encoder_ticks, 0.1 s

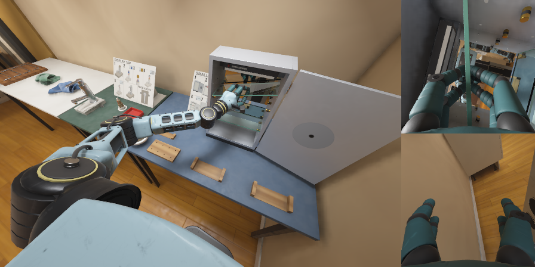R joints -10 5 -34 33 18 -87 -51, -76 -239 616, -89 -22 -40, -1 89 -46, 112, tips 19 -66 131, 19 66 131, -19 66 131, -19 -66 131. L joints 50 46 -65 100 137 31 -64, 670 138 1157, 94 -31 13, 6 -24 -97, 0, tips 19 8 129, 19 -7 131, -19 -5 130, -19 10 128. Torso joints 782. Base. Camera 121 40 1479, 56 33 -76, 50 -87 0
1939,2109,1659,2427,2257,1057,1466,112,19,-66,131,19,66,131,-19,66,131,-19,-66,131,2621,2570,1308,3184,3604,2402,1323,0,19,8,129,19,-7,131,-19,-5,130,-19,10,128,782,0,0,2048

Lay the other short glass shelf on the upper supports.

1939,2109,1659,2427,2257,1058,1466,112,19,-66,131,19,66,131,-19,66,131,-19,-66,131,2643,2563,1284,3145,3610,2377,1285,0,19,-15,117,19,35,89,-19,32,95,-19,-18,113,782,0,0,2048
